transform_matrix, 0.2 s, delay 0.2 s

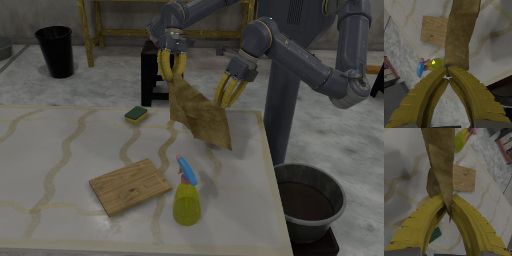R 651 -152 295, 45 29 -85, 88 -30 37, 0. L 698 109 318, 36 -25 -90, -93 -7 -36, 0. Camera 1504 650 902, -63 -52 -57, -64 77 0
right matrix: 0.151 0.880 0.450 0.651 0.910 -0.302 0.285 -0.152 0.387 0.366 -0.846 0.295; gripper: 0.000
left matrix: -0.031 -0.931 0.365 0.698 -0.965 -0.067 -0.253 0.109 0.260 -0.360 -0.896 0.318; gripper: 0.000

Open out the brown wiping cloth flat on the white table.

right matrix: 0.164 0.875 0.456 0.656 0.935 -0.285 0.211 -0.167 0.315 0.392 -0.865 0.300
left matrix: -0.132 -0.912 0.388 0.704 -0.964 0.027 -0.264 0.102 0.230 -0.409 -0.883 0.300
